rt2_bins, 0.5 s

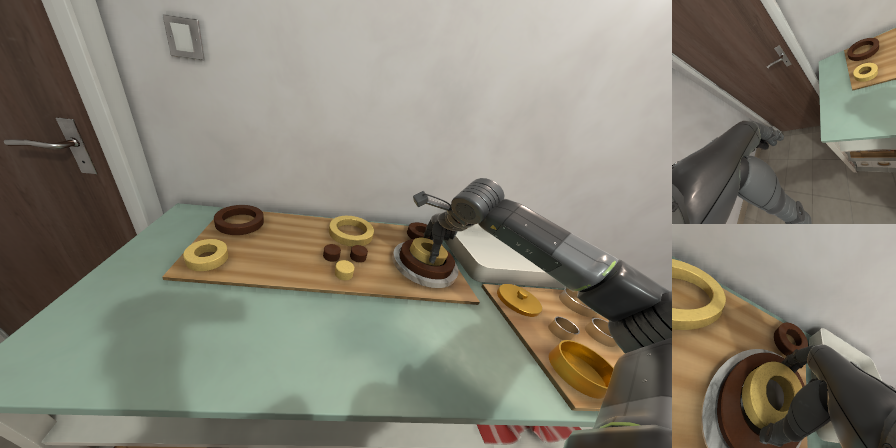R 465 -585 81, 0 0 -100, 70 -71 0, 84, tips 15 -2 125, 24 97 126, 6 97 125, -10 42 57, -22 41 52. L 374 351 377, 0 0 -100, -100 0 0, 96, tips 15 12 123, 21 -106 124, 4 -106 125, -13 -107 122, -28 -104 102. Base. Head -32 21. Camera 187 -50 443, 69 -50 -52, -52 -85 12

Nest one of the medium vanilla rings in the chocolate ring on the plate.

0 128 128 122 128 128 128 72 128 128 128 128 128 128 128 128 128 128 128 128 128 128 128 128 128 128 128 128 128 0 128 128 128 128 128 128 128 128 128 128 128 128 128 128 128 128 128 128 128 128
